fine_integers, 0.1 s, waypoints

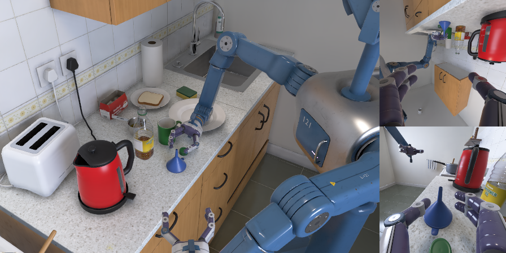R 512 -309 71, 64 76 -11, 77 -63 15, 46, tips 0 -32 145, 12 31 146, -12 31 147. L 592 106 183, -17 -98 0, 98 -17 1, 100, tips 0 60 145, 12 -58 146, -12 -58 146. Camera 765 667 942, -23 -76 -61, -97 26 4
51179,-30871,7053,-17870,-9988,-17120,4612,0,-3201,14518,1151,3105,14645,-1152,3138,14659,59154,10567,18301,13358,11140,-13330,10046,0,5955,14532,1151,-5797,14629,-1152,-5806,14641

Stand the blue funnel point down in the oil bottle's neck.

51538,-30266,6805,-17817,-10035,-17117,3990,0,-2651,14418,1152,2655,14595,-1152,2688,14609,59265,10517,18214,13476,11132,-13328,10068,0,5956,14534,1151,-5802,14623,-1151,-5812,14635
